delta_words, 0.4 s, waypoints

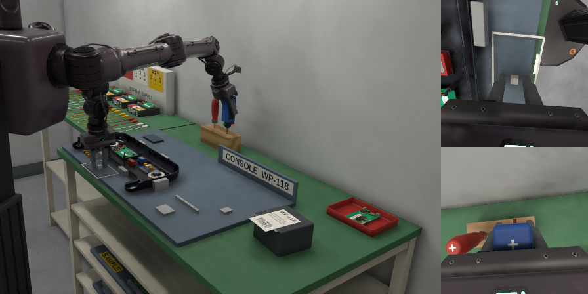R 63 497 1808, 34 91 24, 58 0 -82, 42. L -399 632 1503, 0 100 0, -80 0 -60, 30. Base. Camera 664, 1 34 94, 100 -4 0

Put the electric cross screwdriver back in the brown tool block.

R left 1 down 3 tipaway 0 open 20 L left 1 close 30 B500500500
